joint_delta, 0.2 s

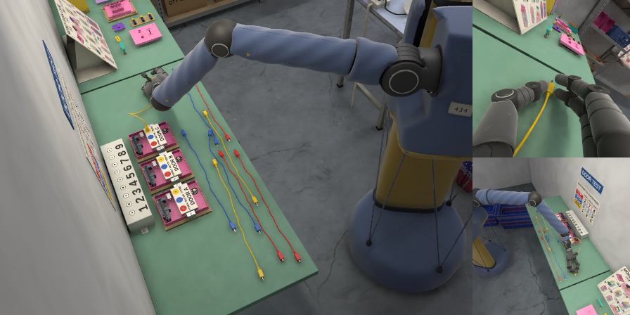R joints 9 103 -103 66 -49 -7 -72, -275 -1227 27, -80 -44 -40, -59 69 43, 10, tips 0 -17 175, 15 16 177, -15 16 177. Torso joints 608. Base. Camera 1211 -521 1375, -61 -15 -78, -14 99 -8

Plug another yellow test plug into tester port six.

R499495499496501500502505t500498501i500502501m500501501 B500500500
